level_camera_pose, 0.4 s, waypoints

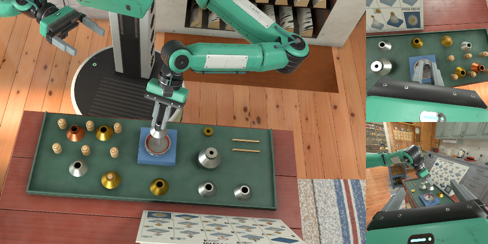R -203 916 749, 83 7 -55, -52 -25 -82, 110. L 6 1052 570, -19 82 -54, -95 0 32, 18. Base. Camera 1233, 6 88 48, 100 -7 0
R449729437583507445448475418110 L502763393481582446405500532018 B500500500

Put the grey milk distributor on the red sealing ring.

L501769392481582446405500532000
